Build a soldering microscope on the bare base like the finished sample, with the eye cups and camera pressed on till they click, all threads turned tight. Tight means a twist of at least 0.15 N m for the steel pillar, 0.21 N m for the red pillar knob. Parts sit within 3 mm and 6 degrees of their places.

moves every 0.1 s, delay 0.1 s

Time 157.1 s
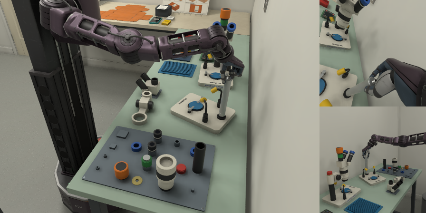C536 R563616448500600500588500548011t513521605i513554606m505537559r492534553l482534548e477580437

R499500501t498497500i501504500
Rt492499500i508501500
Rt486503500i513497500
Rt486507500i514493500
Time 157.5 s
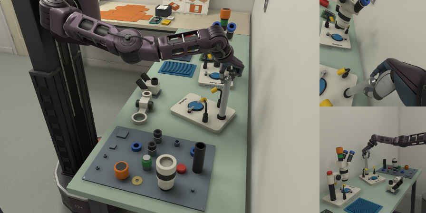C536 R562617448500600500588500548017t511518604i515558606m505537559r492534553l482534548e477580437

Rt492508500i507492499
Rt501510500i499490498
Rt508513499i493488497
Rt511514498i493488496
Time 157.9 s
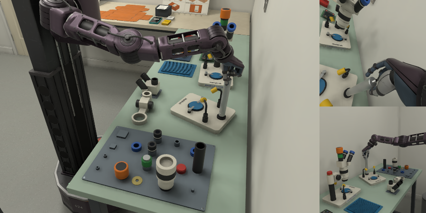C536 R562617448500600500588500548006t499525604i527550605m505537559r492534553l482534548e477580437

Rt512509499i495492497
Ri495492497
Rt511509498i494492497
Rt512510497i494492496
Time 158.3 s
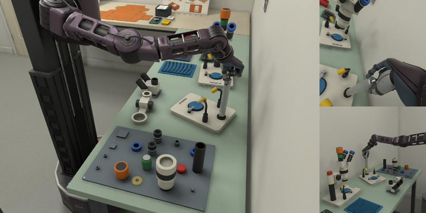C536 R562616448500600500588500548005t502525605i524548605m505537559r492534553l482534548e477580437

Ri494491496
Rt512513496i495491496
Rt511514496i495490496
Rt510515496
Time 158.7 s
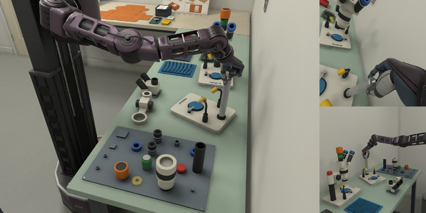C536 R563616448500600500588500548010t507522605i518551605m505537559r492534553l482534548e477580437

hold
Rt504499499i499503500
Rt502496499i499505500
Rt500496499i500505500
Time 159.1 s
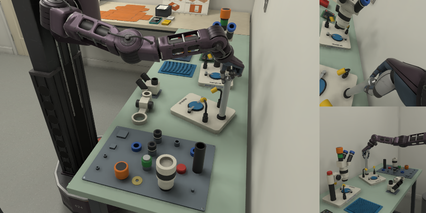C536 R563617448500600500588500548011t514521605i513554605m505537559r492534553l482534548e477580437

Rt494498500i505502500
Rt488502500i511499500
Rt485506500i514494500
Rt489508500i510493500
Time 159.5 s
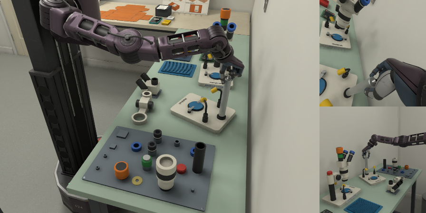C536 R562617448500600500588500548016t509518604i518558606m505537559r492534553l482534548e477580437

Rt497509500i502491499
Rt506511499i495489497
Rt510513498i492487496
Rt512509499i495491497
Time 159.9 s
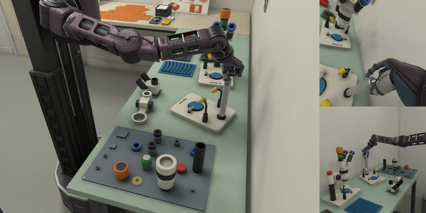C536 R562616448500600500588500548004t500526604i525548605m505537559r492534553l482534548e477580437

Ri495492497
Rt512509499
Rt511510497i494492496
Rt512511497i494491496
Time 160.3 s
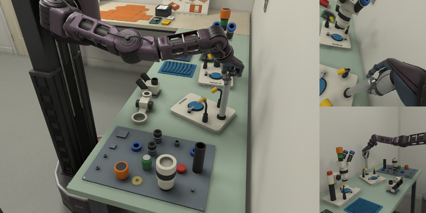C536 R562616448500600500588500548006t503524605i523549605m505537559r492534553l482534548e477580437

Rt512512496i494491496
Rt511514496i495490496
Rt510515496
hold
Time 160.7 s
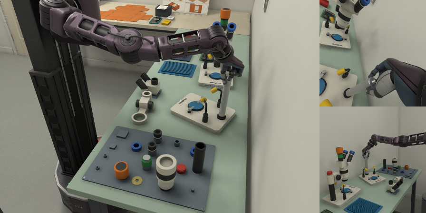C536 R563617448500600500588500548010t509522605i516552606m505537559r492534553l482534548e477580437

Rt503500499i498501500
Rt502497499i498504500
Rt501496499i498505500
Rt497497500i502503500
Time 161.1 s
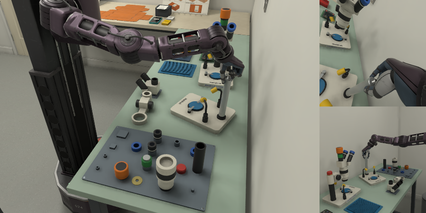C536 R563616448500600500588500548013t513520604i513555606m505537559r492534553l482534548e477580437

Rt491500500i509500500
Rt486504500i513496500
Rt487507500i513494500
Rt494508500i506493499
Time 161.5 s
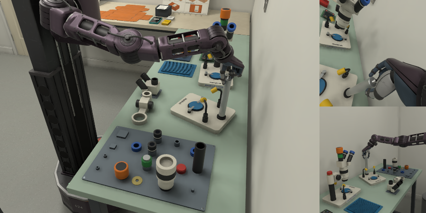C536 R562617448500600500588500548015t506519604i521557606m505537559r492534553l482534548e477580437

Rt503511500i498490498
Rt509513499i493487497
Rt512510499i493489497
Ri495492497
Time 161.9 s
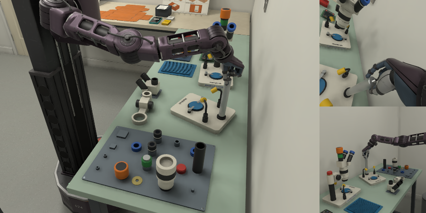C536 R562616448500600500588500548003t500526605i525548605m505537559r492534553l482534548e477580437

Rt511509498i495492496
Rt511510498i495492496
Rt512511497i494492496
Rt512512496i494491496
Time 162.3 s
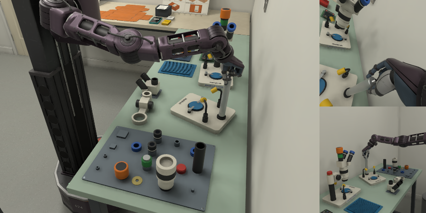C536 R562616448500600500588500548006t503524605i523549605m505537559r492534553l482534548e477580437

Rt512513496i495490496
Rt511514496i496489496
hold
Rt505501499i497502500
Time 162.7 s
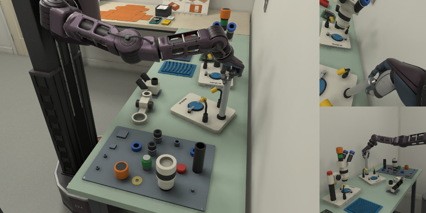C536 R563617448500600500588500548010t510522605i516552605m505537559r492534553l482534548e477580437

Rt503498499i498503500
Rt502496499i498505500
R499500501t499497500i500504500
Rt493499500i506502500
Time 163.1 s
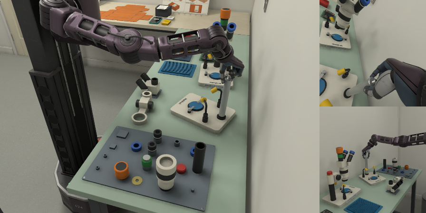C536 R562616448500600500588500548014t514520604i513556606m505537559r492534553l482534548e477580437

Rt487503500i512498500
Rt485506500i514494500
Rt490507500i509492500
Rt499509500i501491499
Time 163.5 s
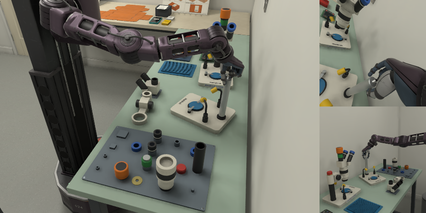C536 R562617448500600500588500548013t502521604i524556606m505537559r492534553l482534548e477580437

Rt507512499i494488497
Rt510514498i492487495
Rt512509499i495491497
Ri495492497
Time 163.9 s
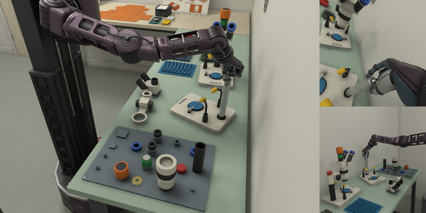C536 R562617448500600500588500548003t500527604i524548605m505537559r492534553l482534548e477580437

Rt512509498
Rt512510497i494491496
Rt512511497i494491496
Rt512512496i494491495
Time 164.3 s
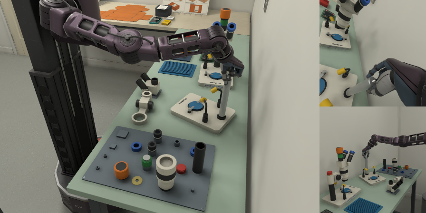C536 R562617448500600500588500548006t503524605i522549606m505537559r492534553l482534548e477580437

Rt512513496i495490496
hold
Rt509515496
Rt503500500i497502500
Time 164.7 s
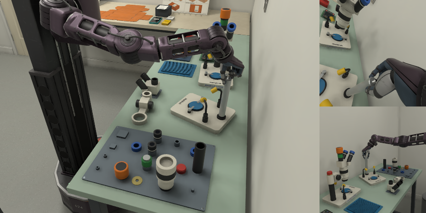C536 R563617448500600500588500548011t511522605i515553606m505537559r492534553l482534548e477580437

Rt502496500i497505500
hold
Rt496497500i504503500
Rt489501500i510499500
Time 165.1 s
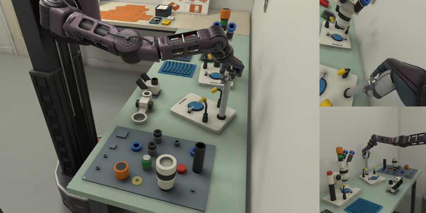C536 R562617448500600500588500548015t514519605i512557606m505537559r492534553l482534548e477580437

Rt485505500i514495500
Rt487507499i511494499
Rt495509499i504492499
Rt505511499i497489498
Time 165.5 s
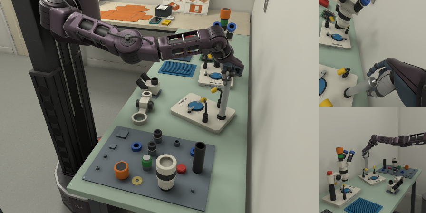C536 R562617448500600500588500548011t500522605i526554606m505537559r492534553l482534548e477580437

Rt510513499i493487497
Rt512509499
Rt511509499
Rt511509498i494492496
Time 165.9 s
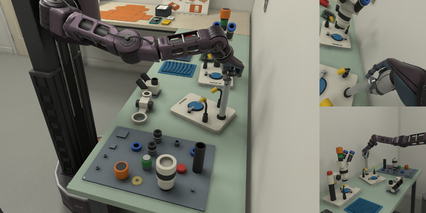C536 R562617448500600500588500548003t501526605i524548605m505537559r492534553l482534548e477580437

Rt512510498
Rt512511497i494492496
Rt512512497i494491496
Rt512513496
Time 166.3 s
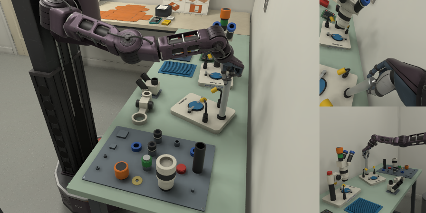C536 R562617448500600500588500548008t504523605i521550605m505537559r492534553l482534548e477580437

Rt511514496i496489496
Rt509515495
Rt504500499i498501500
Rt502497500i498504500
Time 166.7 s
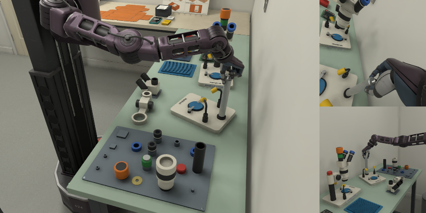C536 R563617448500600500588500548011t512522605i514553606m505537559r492534553l482534548e477580437

Rt502496500i499505500
Rt498497500i501503500
Rt492499500i508501500
Rt486503500i512496500
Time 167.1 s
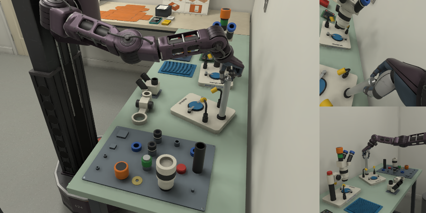C536 R562617448500600500588500548016t514518604i513558606m505537559r492534553l482534548e477580437

Rt486507500i513494500
Rt492508499i507492499
Rt501510499i500490498
Rt508513499i494487497
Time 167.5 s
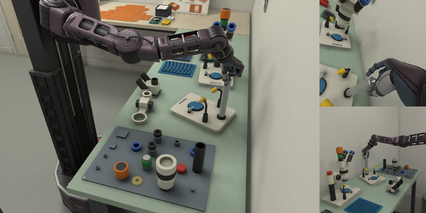C536 R562617448500600500588500548009t499523605i527553606m505537559r492534553l482534548e477580437

Rt511513498i493488496
Rt511509499i494492497
R500500502t511509499
Rt512509498i494492496
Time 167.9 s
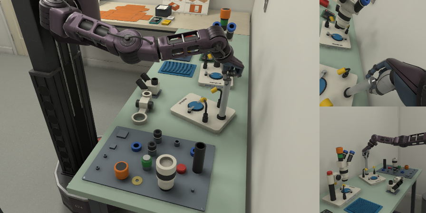C536 R562617448500600500588500548003t501526604i524547605m505537559r492534553l482534548e477580437

Rt512511497
Rt512512497i494492496
Rt512513496
Rt511514496i495490496
